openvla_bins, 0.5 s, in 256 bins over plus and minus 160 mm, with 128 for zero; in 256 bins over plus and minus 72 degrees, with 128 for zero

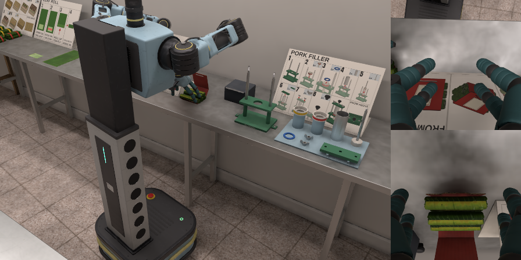R -46 -173 1715, 18 63 75, -84 -30 46, 112, tips 19 -66 131, 19 66 131, -19 66 131, -19 -66 131. L -194 -310 1794, -19 94 28, -84 -30 46, 50, tips 19 33 131, 19 -33 131, -19 -33 132, -19 33 131. Base. Camera 1639, 0 -83 -55

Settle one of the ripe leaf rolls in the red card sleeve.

131 141 142 129 129 127 255 128 128 128 128 128 128 128 128 128 128 128 128 128 128 128 128 128 128 114 128 128 128 128 128 128 128 128 128 128 128 128 128 128 128
